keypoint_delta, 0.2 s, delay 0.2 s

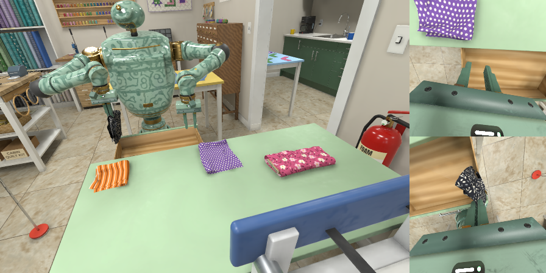R -485 395 904, 0 100 0, -97 0 -24, 3. L -90 444 853, 1 100 -5, -100 1 -7, 30. Base. Camera 1338, -3 51 86, 100 5 0

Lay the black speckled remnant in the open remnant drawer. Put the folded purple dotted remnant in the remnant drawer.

R500505506504501502496501500 L511499482501499495500500503 B500500500
